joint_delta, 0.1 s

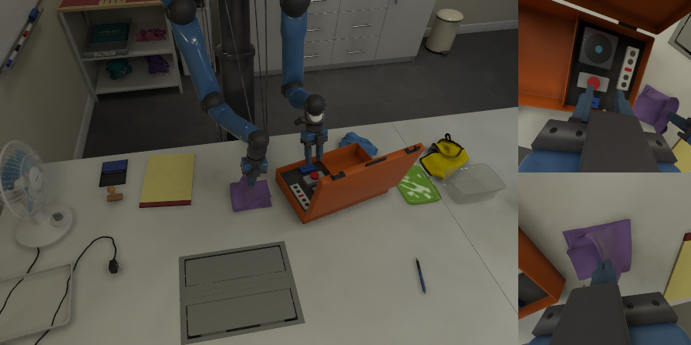R joints -27 21 81 -8 -105 23, 512 -30 98, 0 -14 -99, 3 -99 14, 3. L joints 1 3 118 0 -102 17, 496 223 171, 31 0 -95, 30 -95 10, 40. Torso joints 701. Base. Camera 1444 -150 1182, -67 11 -74, 17 99 0

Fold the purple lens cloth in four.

R474516453488523526501 L513500500502497451500
